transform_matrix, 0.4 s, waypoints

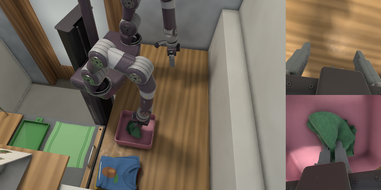R 271 -202 848, -23 -6 -97, -94 -24 23, 12. L 323 236 1004, 18 3 -98, 24 -97 1, 92. Base. Camera 525 -672 1957, -23 51 -83, 91 40 -1
right matrix: 0.249 -0.942 -0.225 0.271 -0.969 -0.241 -0.060 -0.202 0.002 0.233 -0.972 0.848; gripper: 0.012
left matrix: 0.955 0.236 0.179 0.323 0.234 -0.972 0.033 0.236 0.182 0.010 -0.983 1.004; gripper: 0.092
base: 0.000 0.000 0.000

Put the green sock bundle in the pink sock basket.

right matrix: 0.246 -0.943 -0.223 0.282 -0.969 -0.239 -0.059 -0.198 0.002 0.231 -0.973 0.838; gripper: 0.007
left matrix: 0.954 0.238 0.185 0.324 0.234 -0.971 0.040 0.236 0.189 0.005 -0.982 1.004
